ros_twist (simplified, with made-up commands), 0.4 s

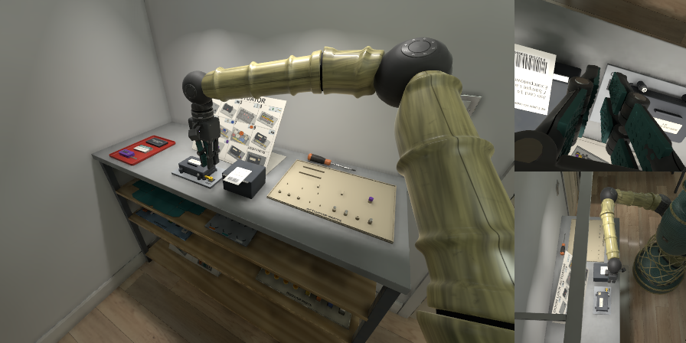R 772 33 125, 1 -1 -100, 63 78 0, 14. Base. Camera 138 -16 490, 82 -14 -55, -17 -98 0

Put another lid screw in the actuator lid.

twist: {linear: {x: -0.150, y: -0.247, z: 0.002}, angular: {x: 0.01, y: 0.00, z: 0.00}}
gripper: {position: 0.021}
cmd_vel: {linear: {x: 0.000, y: 0.000}, angular: {z: 0.000}}
